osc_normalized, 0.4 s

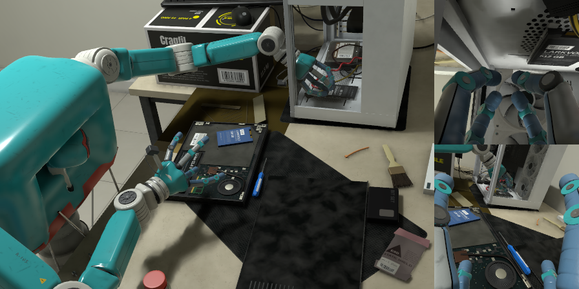R 387 153 146, 38 92 5, 82 -32 -48, 126, tips 0 -73 123, 72 0 123, 0 72 123, -72 0 123. L 598 597 89, 76 -3 -65, -46 67 -57, 20, tips 0 17 123, 17 0 123, 0 -16 123, -16 0 123. Camera 906 -751 936, -37 72 -59, 92 36 -14

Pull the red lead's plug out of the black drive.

[0.000, 0.000, 0.000, 0.000, 0.000, 0.000, -1.00, 0.000, 0.000, 0.000, 0.000, 0.000, 0.000, 0.000, 0.000, 0.000, 0.000, 0.000, 0.000, 0.004, -0.027, 0.064, 0.000, 0.000, 0.000, 0.69, 0.000, 0.000, 0.000, 0.000, 0.000, 0.000, 0.000, 0.000, 0.000, 0.000, 0.000, 0.000]
